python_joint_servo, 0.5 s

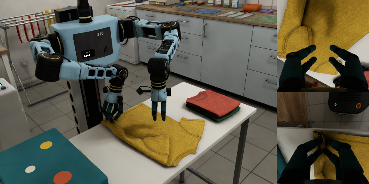R joints 92 15 -111 111 84 -88 -1, 349 -63 29, 4 -31 -95, -12 94 -31, 0, tips 18 -6 131, 19 9 132, -19 8 132, -19 -8 133. L joints 94 20 -102 75 96 -80 14, 538 79 87, 0 0 -100, -76 65 0, 33, tips 19 25 131, 19 -25 131, -19 -25 131, -19 25 131. Torso joints 659. Base. Camera 1285 -465 688, -76 45 -47, 54 84 -6
right.servo_j([1.602, 0.261, -1.940, 1.931, 1.464, -1.540, -0.014])
right.gripper.move(0.000)
right.move_thumb(0.018, -0.006, 0.131)
right.move_index(0.019, 0.009, 0.132)
right.move_middle(-0.019, 0.008, 0.132)
right.move_ring(-0.019, -0.008, 0.133)
left.servo_j([1.633, 0.357, -1.785, 1.317, 1.674, -1.396, 0.243])
left.gripper.move(0.033)
left.move_thumb(0.019, 0.025, 0.131)
left.move_index(0.019, -0.025, 0.131)
left.move_middle(-0.019, -0.025, 0.131)
left.move_ring(-0.019, 0.025, 0.131)
torso.move(0.659)
base.move(0.000, 0.000, 0.000)

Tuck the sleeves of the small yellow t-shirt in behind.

right.servo_j([1.605, 0.228, -1.938, 1.902, 1.443, -1.533, -0.104])
right.move_thumb(0.018, 0.027, 0.106)
right.move_index(0.019, -0.037, 0.091)
right.move_middle(-0.019, -0.039, 0.090)
right.move_ring(-0.019, 0.038, 0.089)
left.servo_j([1.633, 0.358, -1.785, 1.317, 1.674, -1.395, 0.243])
left.move_index(0.019, -0.024, 0.131)
left.move_middle(-0.019, -0.026, 0.131)
left.move_ring(-0.019, 0.024, 0.131)
base.move(-0.002, 0.021, -0.080)
